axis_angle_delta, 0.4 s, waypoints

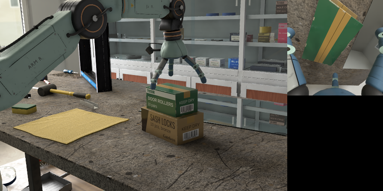R 674 -45 187, 9 -1 -100, 97 -22 9, 142, tips 0 -99 136, 85 49 136, -85 50 136. Camera -241 -723 414, 72 65 -23, 67 -75 -3

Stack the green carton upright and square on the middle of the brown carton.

position: -2.6 0.1 6.6; rotation: 0.02 0.99 -0.12 0.1; thumb: 0.0 0.0 0.0; index: 0.0 0.0 -0.1; middle: -0.1 0.1 -0.1
